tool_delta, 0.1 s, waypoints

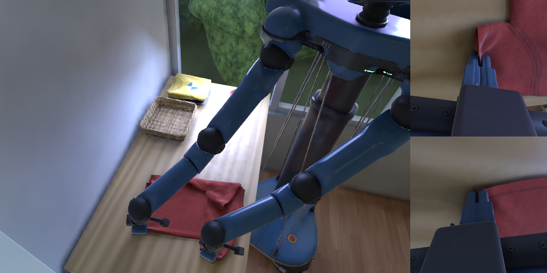R -218 1021 431, -17 97 15, -4 -15 99, 3. L 59 1022 340, 5 99 9, 46 -10 88, 4. Base. Camera 1036, 2 75 66, 100 -3 0

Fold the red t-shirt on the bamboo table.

R500501503499501499497 L500501504499500500502 B500500500
